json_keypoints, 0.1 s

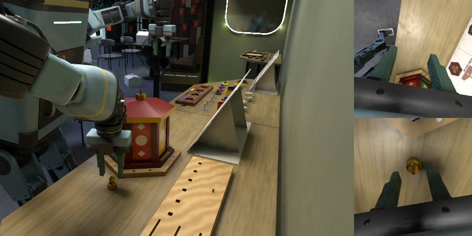R 307 -210 57, 0 -1 -100, 100 7 0, 41. L 359 360 318, 0 1 -100, 96 -28 0, 50. Base. Camera 533 -796 468, -7 93 -37, 99 9 4
{"right": {"points": [307.3, -209.4, 176.7, 276.4, -212.5, 56.8, 337.1, -208.0, 56.5]}, "left": {"points": [358.9, 358.9, 437.8, 392.9, 349.8, 317.8, 325.6, 369.4, 317.8]}, "base": [0.0, 0.0, 0.000]}

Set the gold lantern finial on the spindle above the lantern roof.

{"right": {"points": [308.7, -209.9, 151.7, 277.8, -213.0, 31.8, 338.5, -208.5, 31.5]}, "left": {"points": [359.3, 358.5, 437.8, 393.2, 349.4, 317.9, 326.0, 369.0, 317.8]}, "base": [0.1, 0.0, 0.000]}
